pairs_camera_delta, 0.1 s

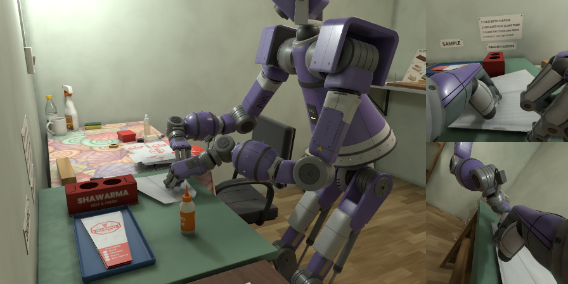R -90 103 1219, 12 96 -24, 18 -26 -95, 0, tips 21 44 80, 17 48 125, 6 43 74, -10 40 67. L -143 141 1146, -53 71 46, 71 8 70, 0, tips 21 -44 81, 17 -47 124, 6 -44 74, -10 -40 66. Base. Camera 458, -1 -96 -27

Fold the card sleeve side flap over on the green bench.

R: position x=-1 y=+1 z=+0 rotation rx=+0.3 ry=+0.0 rz=+0.1 thumb thumb_x=+0 thumb_y=+0 thumb_z=+0 index index_x=+0 index_y=+0 index_z=+0 middle middle_x=+0 middle_y=+0 middle_z=+0 ring ring_x=+0 ring_y=+0 ring_z=+0 | L: position x=+1 y=+9 z=+2 rotation rx=-0.1 ry=+0.1 rz=-0.7 thumb thumb_x=+0 thumb_y=+0 thumb_z=+0 index index_x=+0 index_y=+0 index_z=+0 middle middle_x=+0 middle_y=+0 middle_z=+0 ring ring_x=+0 ring_y=+0 ring_z=+0 | base forward=+0 left=+0 turn_left=+0.0
